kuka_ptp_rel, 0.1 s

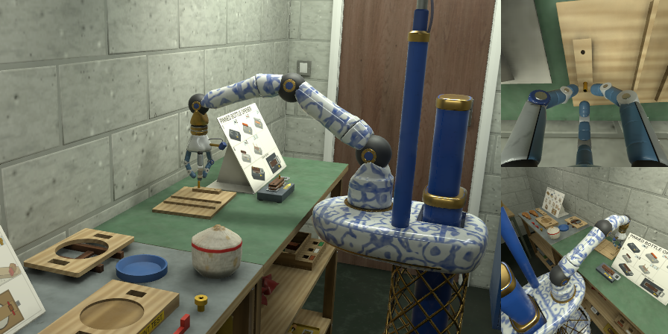R joints 5 51 18 60 -15 71 -51, 656 39 70, 0 -1 -100, 47 89 -1, 23, tips 0 -20 147, 17 10 147, -17 10 146. Torso joints 512. Base. Camera -245 1772 619, 36 -90 -26, -92 -38 3

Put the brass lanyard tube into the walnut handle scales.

PTP_REL {A1 0.01, A2 0.34, A3 -0.08, A4 0.33, A5 -0.08, A6 -0.67, A7 0.05}
